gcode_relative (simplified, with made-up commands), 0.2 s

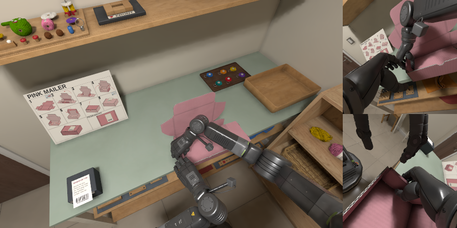R 475 27 845, 0 -2 -100, -24 97 -2, 4, tips 16 36 124, 22 56 125, 4 55 125, -13 52 122, -28 52 109. L 381 23 924, 41 -4 -91, -88 -30 -38, 60, tips 15 -10 125, 21 -84 125, 4 -85 125, -12 -85 122, -28 -87 109. Base. Camera 169 130 1640, 58 -13 -80, -28 -96 -4

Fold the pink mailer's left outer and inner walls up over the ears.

T1 G91 G1 X0.0 Y0.4 Z2.9 A0.0 B0.0 C0.0 S0.0
T1 M100 (thumb) -0.2 -8.0 3.5
T1 M100 (index) 0.8 4.1 1.6
T2 G91 G1 X-0.1 Y0.2 Z0.5 A0.0 B0.0 C0.0 S59.9
